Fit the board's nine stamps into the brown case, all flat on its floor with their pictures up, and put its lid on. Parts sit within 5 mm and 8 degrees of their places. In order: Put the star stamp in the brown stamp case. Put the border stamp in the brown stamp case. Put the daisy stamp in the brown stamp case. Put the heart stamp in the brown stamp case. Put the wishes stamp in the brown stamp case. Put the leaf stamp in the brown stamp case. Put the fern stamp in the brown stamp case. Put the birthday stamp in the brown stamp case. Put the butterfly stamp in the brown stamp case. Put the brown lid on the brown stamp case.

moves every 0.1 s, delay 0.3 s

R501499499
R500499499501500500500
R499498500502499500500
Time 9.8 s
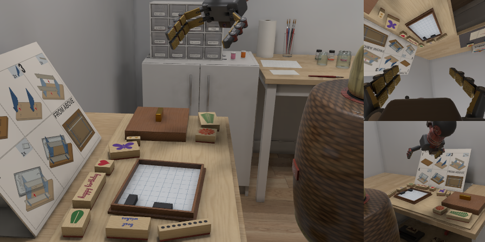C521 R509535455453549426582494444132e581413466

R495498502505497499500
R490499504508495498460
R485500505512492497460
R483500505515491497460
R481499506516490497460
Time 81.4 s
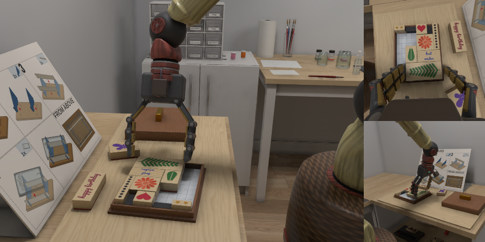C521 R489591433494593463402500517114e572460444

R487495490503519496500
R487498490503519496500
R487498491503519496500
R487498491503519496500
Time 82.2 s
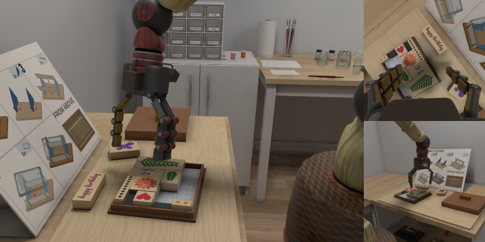C521 R478586425489597477423507563120e571459439

R487498491503519496500
R486498491503519496500
R487499491504519496500
R487499491504519496500
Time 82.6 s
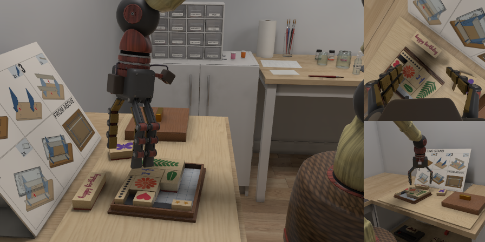C521 R472586421490598484443508582120e567460436

R488498490503519496500
R488499490503519496500
R487501491503518496500
R487506491503518496500
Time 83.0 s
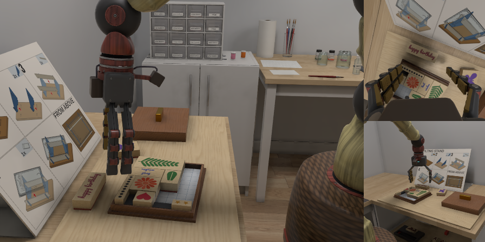C521 R466586416493599492468505595120e561462432

R488509492503517496500
R492511493502514497500
R495510496501509499500
R498508498501505500500
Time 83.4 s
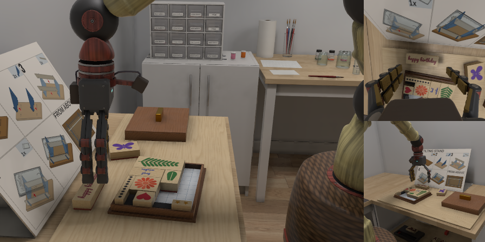C521 R461588412498600498494502600120e554466429

R500505500
hold
hold
hold
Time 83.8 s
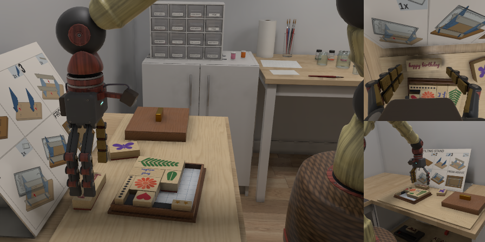C521 R458593410500600501506499600120e548470426

R501501500499500500500
R501505500
R501507501
R501507501499500500483
R501506501
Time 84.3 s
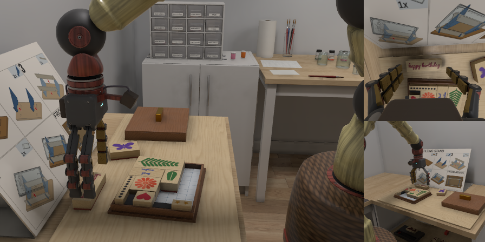C521 R458593410500600500506500600120e547470426

R501504501
R501501501
hold
R502499501500499500487
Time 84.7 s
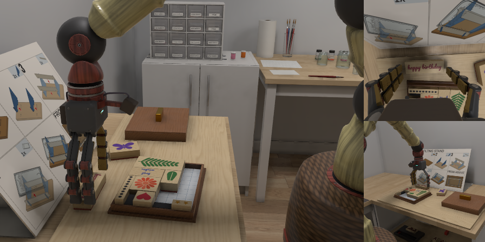C521 R458597410500600499506501600120e546472426

hold
hold
hold
R501499501500500500490
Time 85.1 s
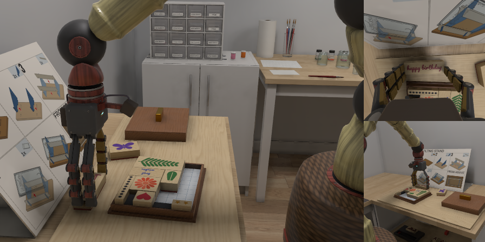C521 R458598410500600499506501600107e546472426

hold
hold
R502494501
R504488501
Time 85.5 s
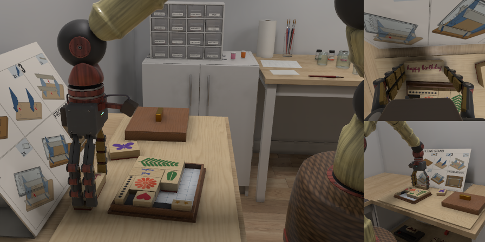C521 R458598410500600499506501600107e546472426

R510480503500501501500
R520475505
R533472508500502500500
R544474511
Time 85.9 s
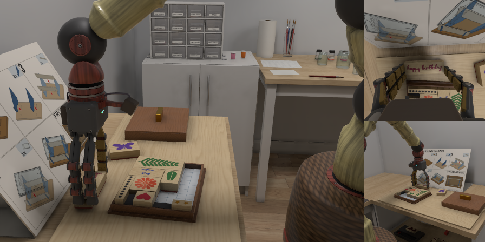C521 R459596410500600499506501600107e547471426

R550481512500502499500
R552488513500503500500
R552494513501503499500
R552498513501502499500
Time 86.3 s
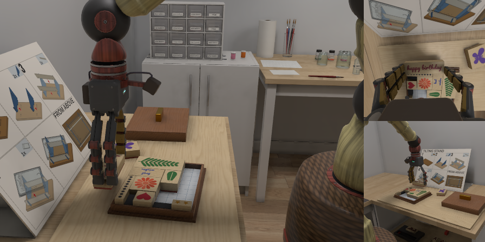C521 R471586413499600499508501600107e560463429

R551503512500502499500
R548505511500502499500
R539507509500502499500
R527508507
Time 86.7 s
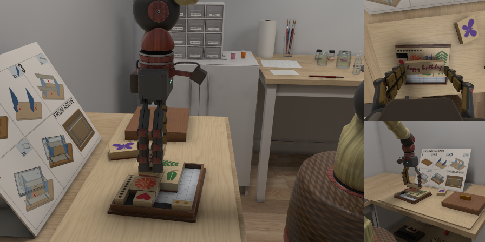C521 R492584418499600500511500599107e578456432

R514507504
R505505502
hold
hold
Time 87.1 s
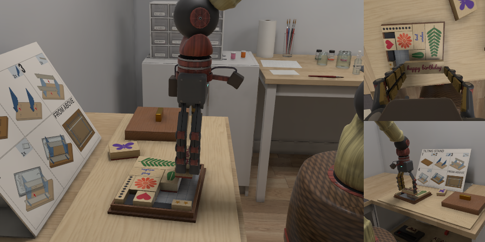C521 R508587422499600500513501599107e590454435

hold
hold
R501499501
R501501500500501500500
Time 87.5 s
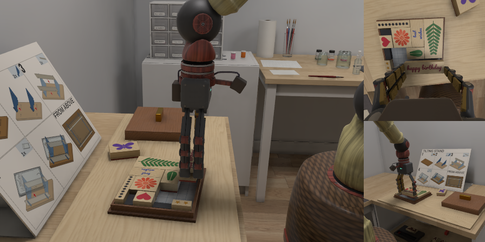C521 R509589422500600500513500599107e589454434

R501503500
R501505501
R500506501
R500507501
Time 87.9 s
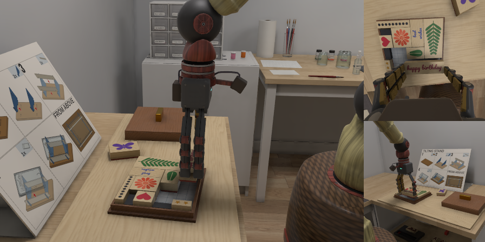C521 R509589422500600500514500599107e589454434

R499506501
R500506501
R501505502
R503505503
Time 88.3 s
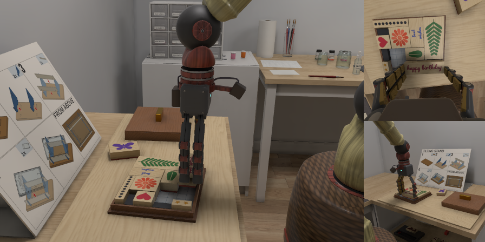C521 R509592422500600500514500599107e587455434

R502503503
R501502502500500501510
R501501501500500500507
hold
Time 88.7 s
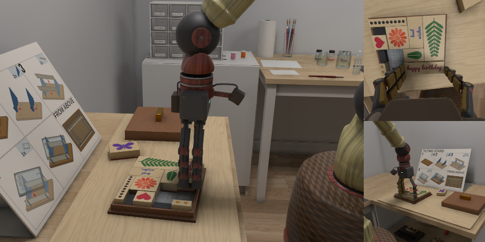C521 R508595423500600500514500599107e585455434

hold
hold
hold
hold
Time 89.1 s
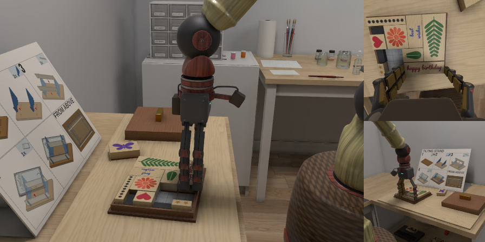C521 R509596423500600499514501599109e584455434

hold
R500494501
R499489503
R493483508500498501500
R485481514500495500460
